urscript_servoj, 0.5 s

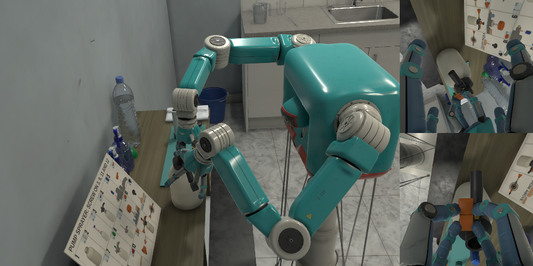R joints 98 18 -86 72 102 -79 104, 471 22 240, 1 1 -100, 85 -53 0, 24, tips 0 -19 122, 18 0 122, 0 19 122, -18 0 122. L joints 40 34 -13 118 -120 100 86, 478 176 289, 39 -44 -81, 82 57 8, 126, tips 0 72 123, 72 0 124, 0 -73 124, -73 0 123. Torso joints 572. Base. Camera 431 1061 981, 0 -85 -53, -100 5 -8
servoj([1.7159, 0.3210, -1.5056, 1.2570, 1.7753, -1.3845, 1.8068]) # right
rq_move(206) # right
set_thumb([0.000, -0.019, 0.122]) # right
set_index([0.018, 0.000, 0.122]) # right
set_middle([0.000, 0.019, 0.122]) # right
set_ring([-0.018, 0.000, 0.122]) # right
servoj([0.7026, 0.6009, -0.2347, 2.0539, -2.0963, 1.7390, 1.5004]) # left
rq_move(0) # left
set_thumb([0.000, 0.072, 0.123]) # left
set_index([0.072, 0.000, 0.124]) # left
set_middle([0.000, -0.073, 0.124]) # left
set_ring([-0.073, 0.000, 0.123]) # left
set_torso([0.572])
set_base([0.000, 0.000, 0.0000])

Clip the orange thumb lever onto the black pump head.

servoj([1.7019, 0.2980, -1.5042, 1.1756, 1.7715, -1.3909, 1.7450]) # right
rq_move(236) # right
set_thumb([0.000, -0.011, 0.118]) # right
set_index([0.005, 0.001, 0.116]) # right
set_middle([-0.001, 0.005, 0.115]) # right
set_ring([-0.003, 0.001, 0.115]) # right
servoj([0.7021, 0.6011, -0.2342, 2.0531, -2.0959, 1.7384, 1.4994]) # left
set_thumb([0.000, 0.073, 0.123]) # left
set_middle([0.000, -0.072, 0.124]) # left
set_base([0.000, 0.000, -0.0003])
